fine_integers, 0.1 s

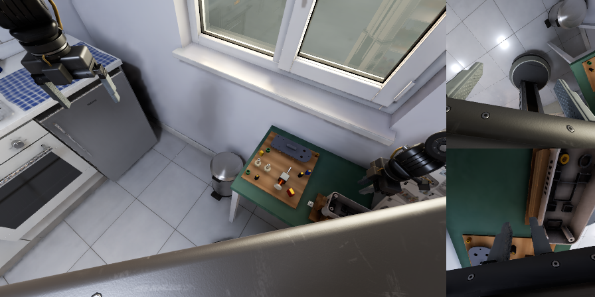R 277 -562 161, 4 7 -100, -89 45 0, 28. L 531 253 481, 0 0 -100, 0 -100 0, 110. Base. Camera 119 -13 802, 54 -10 -84, -18 -98 0
27680,-56164,16142,-16138,26089,654,2757,53080,25254,48142,31414,1,1,11000,0,0,0

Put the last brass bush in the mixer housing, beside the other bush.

31818,-55511,16119,-10858,28298,548,2757,53115,25255,48117,31408,-2,-7,11000,2,0,6
